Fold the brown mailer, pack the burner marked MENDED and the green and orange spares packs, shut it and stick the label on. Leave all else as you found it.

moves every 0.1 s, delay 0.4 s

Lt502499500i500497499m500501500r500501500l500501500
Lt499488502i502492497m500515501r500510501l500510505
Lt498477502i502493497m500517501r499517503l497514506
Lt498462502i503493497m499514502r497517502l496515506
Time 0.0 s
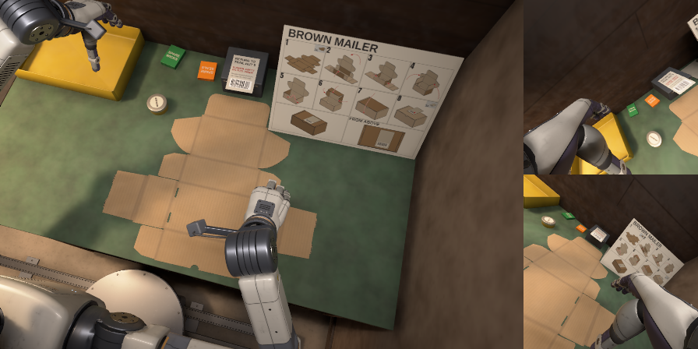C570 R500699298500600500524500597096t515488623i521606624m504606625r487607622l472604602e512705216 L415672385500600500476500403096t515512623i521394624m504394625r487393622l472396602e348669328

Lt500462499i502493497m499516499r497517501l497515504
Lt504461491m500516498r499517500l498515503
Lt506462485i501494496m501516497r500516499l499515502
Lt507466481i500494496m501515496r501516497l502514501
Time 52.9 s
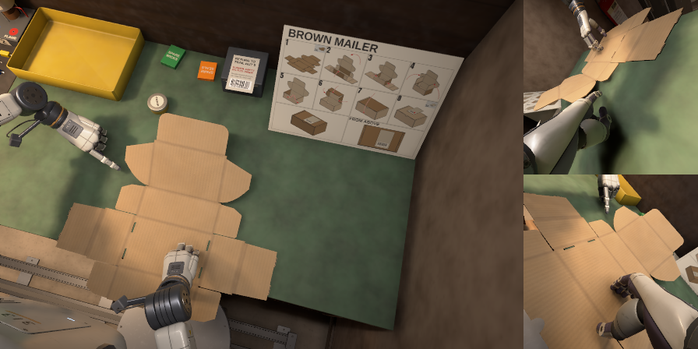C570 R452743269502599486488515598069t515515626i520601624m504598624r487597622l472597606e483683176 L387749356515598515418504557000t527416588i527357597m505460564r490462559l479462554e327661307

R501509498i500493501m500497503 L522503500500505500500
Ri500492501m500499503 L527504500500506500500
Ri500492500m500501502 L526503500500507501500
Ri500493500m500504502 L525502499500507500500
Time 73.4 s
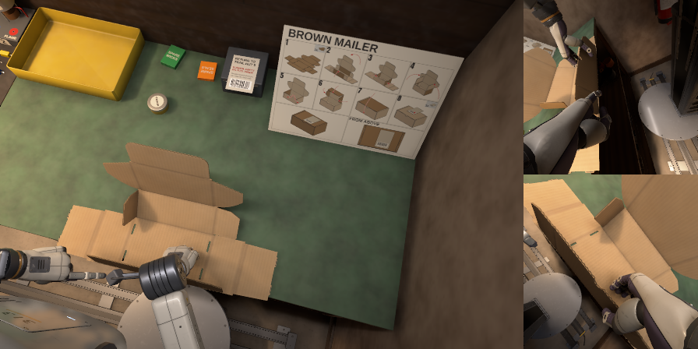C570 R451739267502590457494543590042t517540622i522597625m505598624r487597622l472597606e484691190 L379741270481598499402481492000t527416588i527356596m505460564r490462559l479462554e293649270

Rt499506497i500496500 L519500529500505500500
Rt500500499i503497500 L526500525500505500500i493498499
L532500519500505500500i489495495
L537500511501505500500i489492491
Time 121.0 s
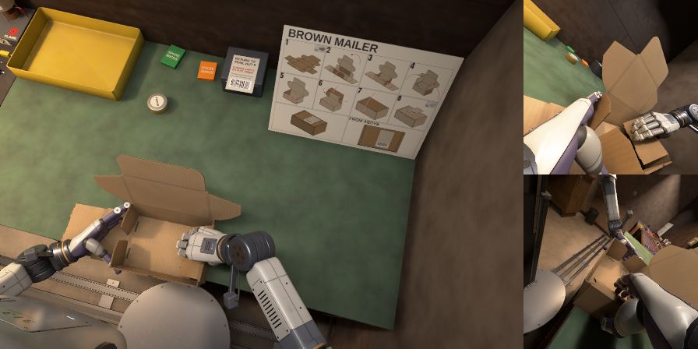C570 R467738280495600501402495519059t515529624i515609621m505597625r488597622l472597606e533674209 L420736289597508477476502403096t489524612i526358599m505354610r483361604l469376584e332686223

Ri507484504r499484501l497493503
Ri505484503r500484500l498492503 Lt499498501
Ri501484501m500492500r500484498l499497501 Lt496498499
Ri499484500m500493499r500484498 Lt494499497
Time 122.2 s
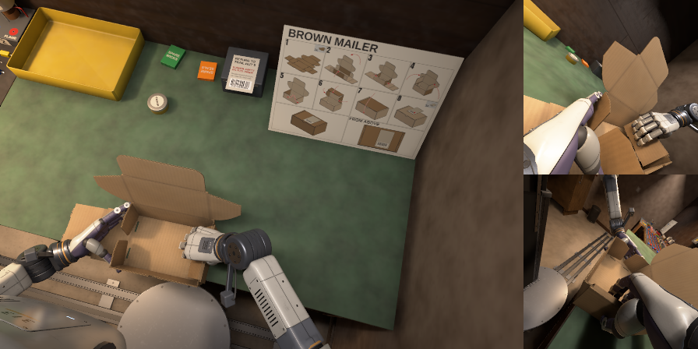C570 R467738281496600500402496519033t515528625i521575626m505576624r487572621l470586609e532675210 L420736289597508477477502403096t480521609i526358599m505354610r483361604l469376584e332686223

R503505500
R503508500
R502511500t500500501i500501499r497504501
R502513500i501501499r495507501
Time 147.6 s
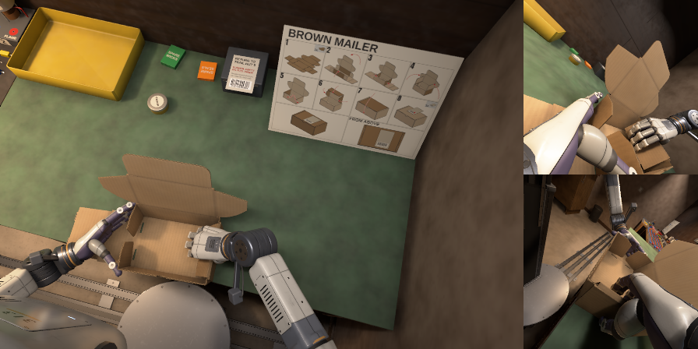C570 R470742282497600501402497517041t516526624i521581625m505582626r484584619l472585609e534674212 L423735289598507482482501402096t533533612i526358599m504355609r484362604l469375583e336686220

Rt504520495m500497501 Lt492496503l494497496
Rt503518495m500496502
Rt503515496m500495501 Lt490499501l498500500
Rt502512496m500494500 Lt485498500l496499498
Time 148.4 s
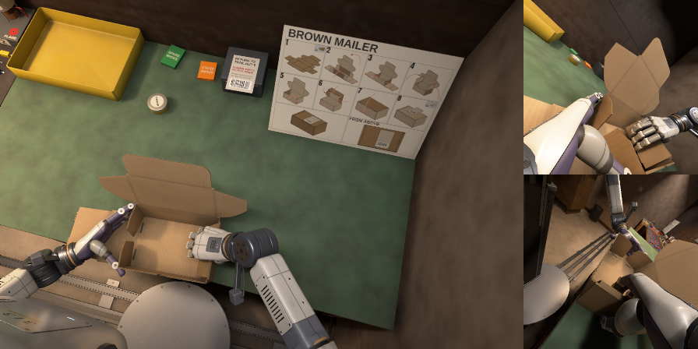C570 R471742282497600501402497517038t516529625i521583625m505582627r484584619l472585609e534674212 L423736289598509482482502402096t521531614i526361602m504355609r484362604l468373581e336686220

R496500501 L501505501t505498502i498505505m500511508l489499497
Lt505496502i498505505l489499497
Lt505494502i499505505m500506503r500501501l489499497
Lt505493504i500506506m501509505l489499497
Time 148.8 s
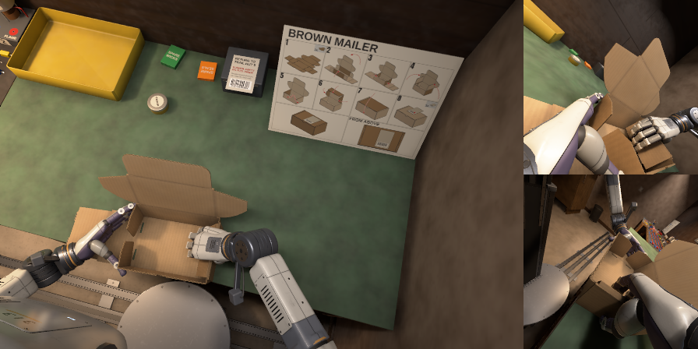C570 R470742282497600501402497517038t516528624i521583625m505581627r484584619l472585609e534674212 L423736289598509483483502402096t512530614i526362603m504357611r484363605l467373581e336686219

Lt505493505i500507506m501511506
hold
hold
Lt513502499m501503502l494501501
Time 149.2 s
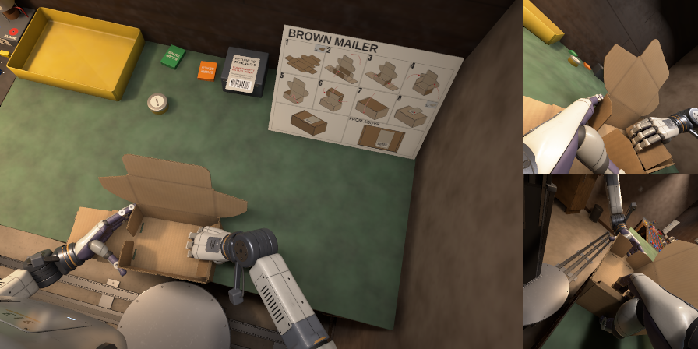C570 R470742282497600501402497517038t516528624i521583625m505580626r484584619l472585609e534674212 L423736289598508483483503401096t514529614i524363604m503364616r485368609l465374582e337686219

Lt513504497m502504503l489501499
Lt512503498m502506504l489499497
Lt510499499m503508505
Lt505496501i501502501m502509505r500503502l489499497
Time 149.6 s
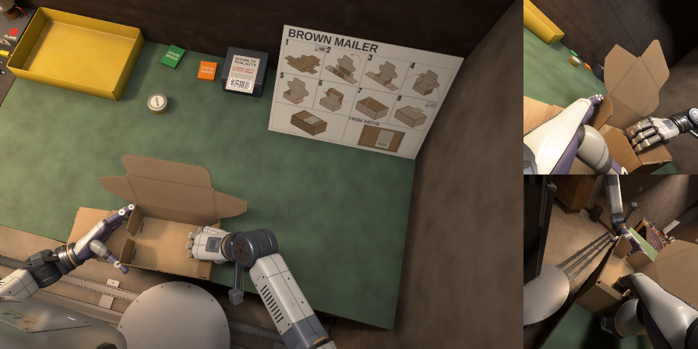C570 R470742282497600501402497517038t516528624i521583625m505580626r484584619l472585609e534674212 L423736289598508484483503401096t516525618i524364605m503365616r485368610l465374582e337686219

Lt505496501i501508506m502515507
Lt505496502i501511509m502516508
Lt505497502i502507506m502516508r501502502
Li503506506m502516508r501503502
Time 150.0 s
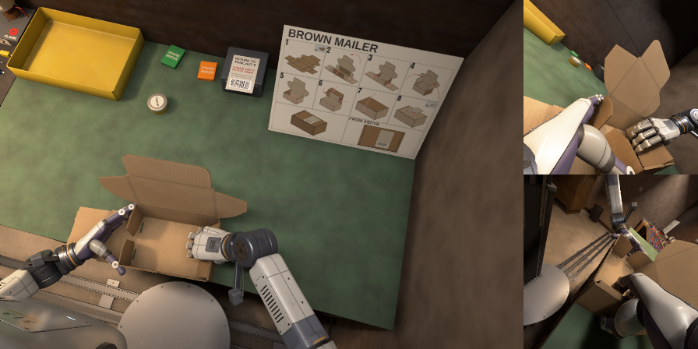C570 R470742281497600501402497517038t516528624i521583625m505580626r484584619l472585609e534674212 L423736289598508484484503401096t530530614i524364606m504365617r485369610l465375583e337686219

Lt505497501i503509507m502516507r501503502
Lt502496501
hold
hold
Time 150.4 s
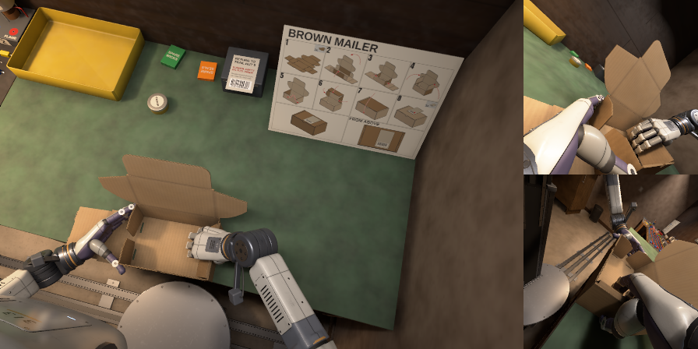C570 R470742281497600501402497517038t516528624i521583625m505580626r484584619l472585609e534674212 L423736290598508485484503401096t533529615i524365607m504368618r485371611l465375584e337686219

hold
R499500501500499501500
R502500501500498501500
R502500501500498500500
Rt500509497m500504498
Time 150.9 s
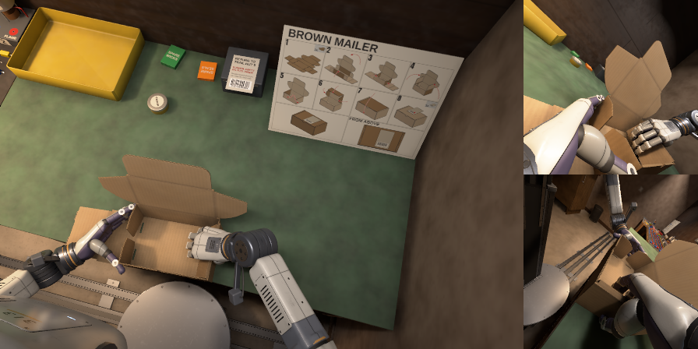C570 R470742281497600501402497517038t517528624i521583625m505580626r484584619l472585609e534674212 L423736290599508485485502401096t533529614i525366607m504369618r485372612l466375584e337686219

R499499501t500506498m500505497
Rm500506497
Rt500505499m500502499 Lt487499502i497497497m499496498r499498499l495500500
Ri500498501m500498501 Lt497503499i500493494m499491496r499497498l491499497
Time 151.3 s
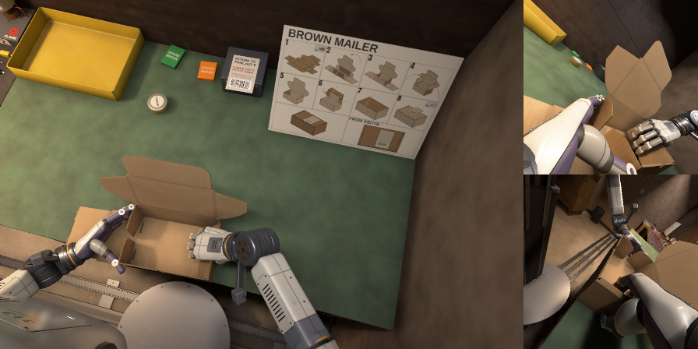C570 R471742281497600501401497515035t517531624i521583625m505581627r484584619l472585609e534673212 L423735290599508485485502401096t533529614i525366607m504369618r485372612l466375584e337686219

Ri500497501 Lt502505497i501491492m500489494l489499497
Rt499504499 Lt514506494i503493494m501490494
Ri500497501m500498501 Lt517504492i504498497r500499499l489499496
Ri500498500 Lt517502493i504503502m501501501r501501500l489499496
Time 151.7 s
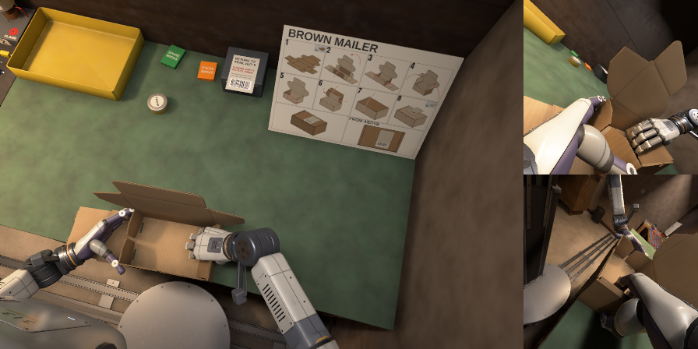C570 R471742281497600501401497515038t517532623i521583625m505586623r484584619l472585609e534673212 L423735289598508484484503401096t532528615i526371611m505374621r485373613l465375583e337686219

Lt509500496i504509507m500506504r501502501
Lt505500498i502509508m500507504r501503502
hold
hold
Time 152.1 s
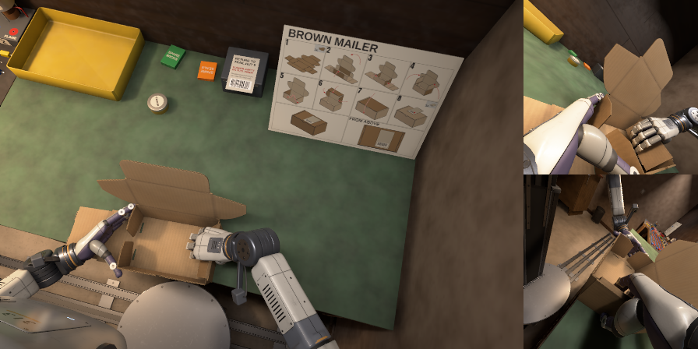C570 R471742281497600501401497515036t517531624i521581626m505583625r484584619l472585609e534673212 L423736289598508483483503402096t539535609i528362603m505361614r484369610l464373581e337686219

Li497500500m500501501r500499500l496501501
Lt503500498i494499500r499498499l492500499
Lt505501497i491499500r499498499l489499496
Lt505501496i492500501l489499497
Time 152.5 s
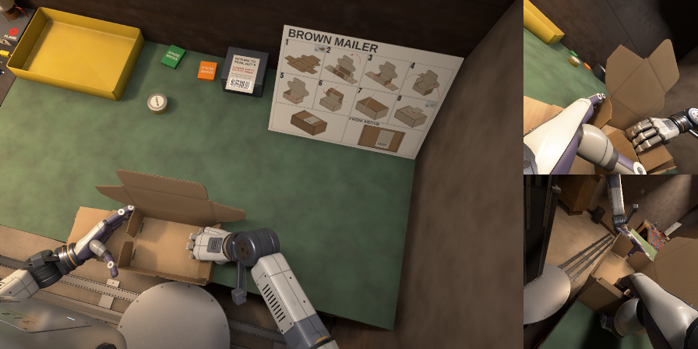C570 R471742281497600501401497515035t517531624i521581626m505582625r484584619l472585609e534673212 L423736289598508484483503401096t549536604i531367608m505367618r485371611l464373581e337686219

Rt497501501i500493500m499493500r504492502l500495500 Li496502501m499502502r500501500l489499496
Rt496502501i500490501m499492502r502493503l499485502 Li503498498m499503502l489499496
Rt495505500m499485496r501486498l499485501 Li509495495m500505503l489499496
Rt496508498i500494500m500485495r500485497l500485500
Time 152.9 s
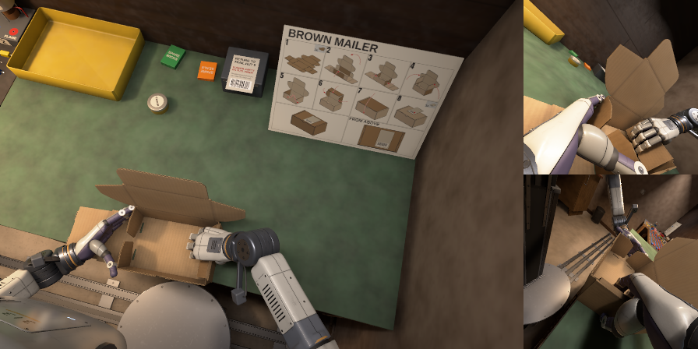C570 R471742281497600501401497515035t517531624i521581626m505582625r484584619l472585609e534673212 L423736289598508484483503401096t552537602i525365607m505367618r485369611l465373581e337686219

Rt497510497m500485495r501485496l501486499 Li505499498m501501500l496505506
Rt498507497i500497499m501486494r501488497l502486498 Li500502502r501500501l494508509
Rt499506498i500497500m501486494r502487495l503487497 Li498502502m502502500l493509510
Rt500507497m501486493r502486494l504487496 Li498499499l492508507
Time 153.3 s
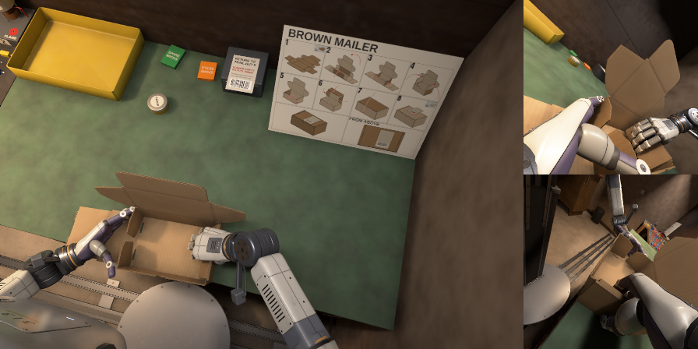C570 R471742281497600501401497515030t514529625i521574627m504574626r486576621l471573611e534673212 L424735289598508484483503401096t555537600i525365606m505368618r484370610l464373581e337686219

Li499500500m501502501l491504503
Lm500502502l489500497
hold
hold
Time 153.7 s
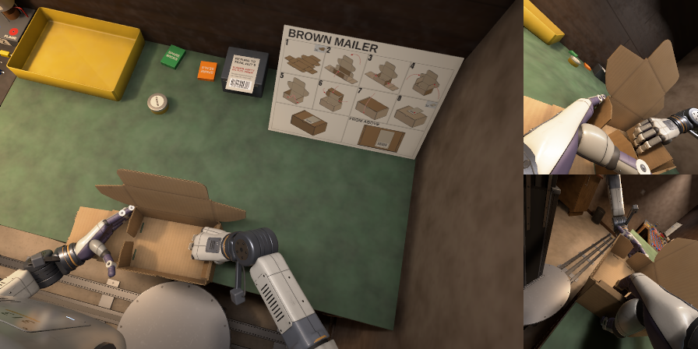C570 R470742281497600500401497514025t513527625i521570626m504564622r486563618l471560610e534673212 L423736289598508484484503401096t555537600i529365606m506368618r485370611l466377586e337686219

hold
Rt501504499i500508499m500507499r500507499l499508500
Rt502506499i500509499m500508498r501507498l499513502
Rt502508499i500510500m501508498r503509499l498514502
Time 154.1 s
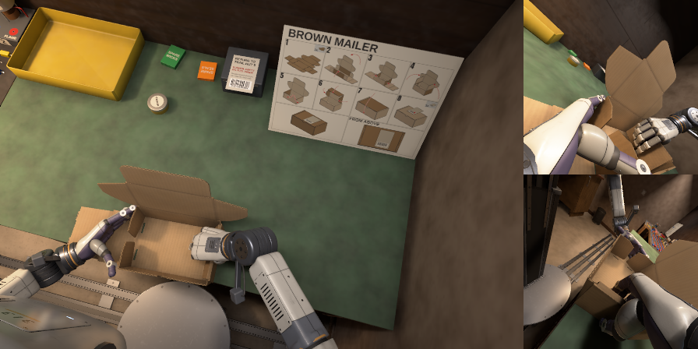C570 R470742281497600500401497514025t514524625i521568626m504560620r487558616l472555609e534674213 L424735289598507483483503402096t555537600i528365607m506367618r485370611l466380588e337686219

Rt502509499i500509500m502507498r504510500l500515501 Lm500501501l496498499
Rt501508499m502508498r505512501l501515499 Li501496496m499502501l494499500
Rt499505499m501509499r502513502l501514499 Li502495495m499503502l492500499
Rt498503499m500512501r498512501l500508499 Li501495495m499504502l488498496
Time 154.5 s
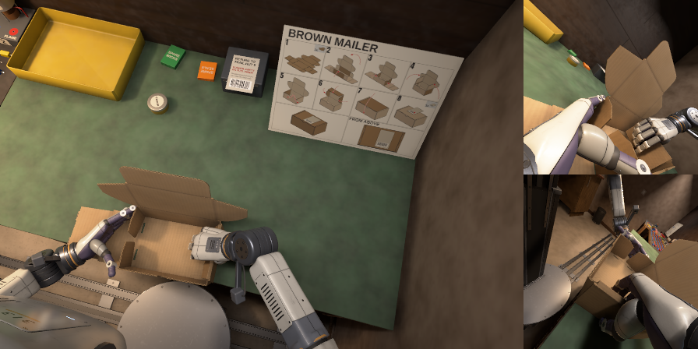C570 R471742281497600500401497514030t515525624i521574626m504566619r487564615l472562609e534673213 L424735289598507483483503402096t555537600i528365607m505367618r485370611l466380587e337686219

Rt497501499m497515503r496508500l499503500 Li500500499m499505503l487496493
Rt499498500m498505502r496503499 Li499504503m499507503l487495491
Rt499497500i500499500 Li499506505m500507504l487496492
Rt499497500i500498500m500497500r499500500
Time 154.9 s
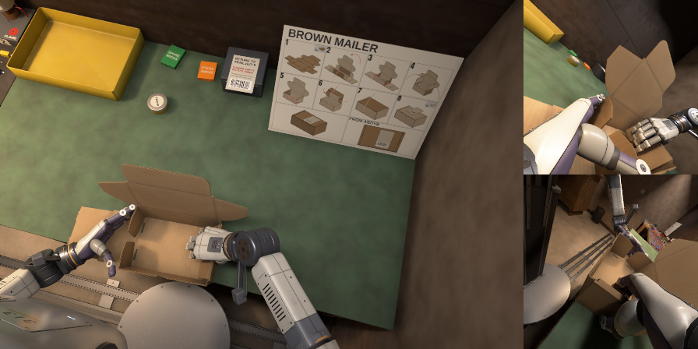C570 R471742281497600501401497515036t516528625i521583626m506576617r492577616l472581610e534673212 L424736289598508483483503402096t555537600i528363604m505367618r485370611l466378587e337686219

Ri500497499
Rt500501500 Lt494498506i497501502m499499499r500501500l497503504
Lt472493514m499498498l495503503
Rt501502500i499499500 Lt471493514m498497498l492502501
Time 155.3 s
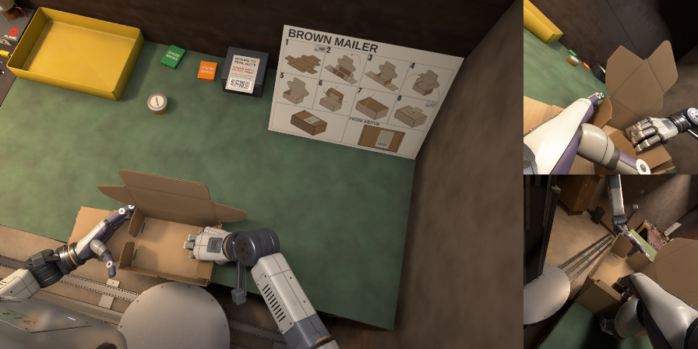C570 R471742281497600501401497515044t515525624i521584626m504586620r488584616l471584610e534673212 L424735289598507483482503402096t555537600i528365605m505369618r485370611l464375583e337686219

Rt501502500i499499501 Lt470492510i498502501l489499497
Rt501503500 Lt469489507i498499499m500500501
Rt502505500i500499502 Lt469486504i498498497m501501501l488499497
Rt502506499i501500501 Lt473487501i499501500m501502501l489499496
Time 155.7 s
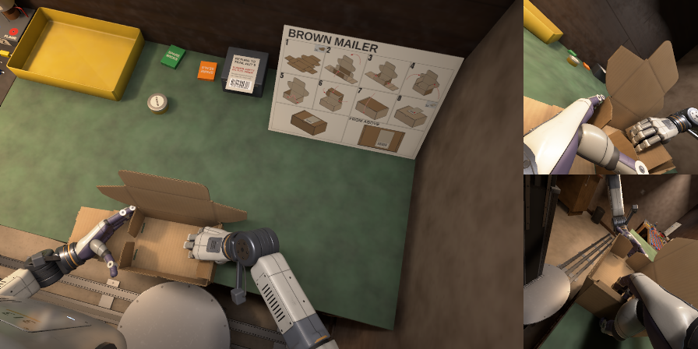C570 R471742281497600501401497515044t514525624i521582625m504585620r488585616l471584610e534673212 L424736289598507483483503402096t547536606i526366607m504368618r485371611l465375584e337687220

Rt502507498i501501501 Lt487493500i500503503m502504502r499502502
Rt502505498i502501499
Rt501503498i501503498
Lt507502501i501502502m500502501r501501501l497502502
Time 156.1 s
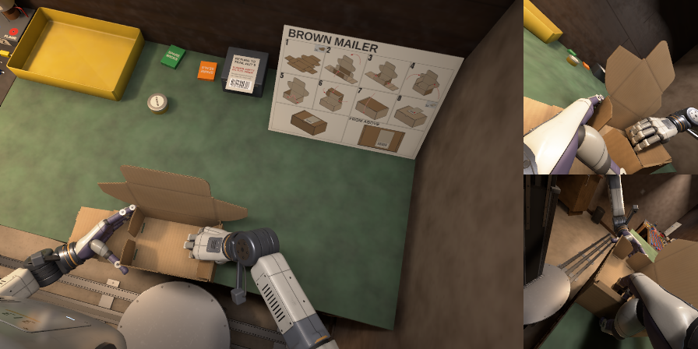C570 R471742281497600501401497515043t515526625i520582626m504585620r488585616l471584610e534673212 L424735289598507482482503402096t509525617i524365606m503366617r485370611l464375583e337686220

Lt504501501i503500499m500502502r501502501l495504504
Lt504501501i504497497m500503502r501502500l493505505
R499500501 Lt504499502i503495495m500503503r500501500l491504503
Rt499505501i499493501m500493503r500493503l501497500 Lt504500501m500504502r500501500l490502501
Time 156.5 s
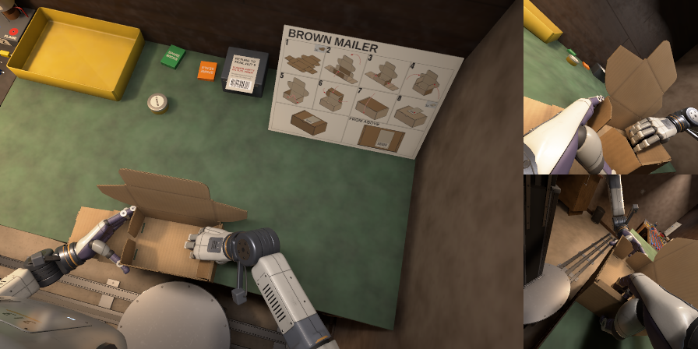C570 R471742281497600501401497515042t516527624i522584626m504585620r488585616l471584610e534673212 L424735289598507482482503402096t498524614i524366607m504367618r484370611l464375583e337686220

Rt499509501i500492502m499493503r498493503l499485501 Lt504500501i500496496l489500498
Rt498509501i501486500m499492502r497490501l499485501
Ri502484498m500489500r499488499l500485500
Ri503484497m500489499r500488499l502486498
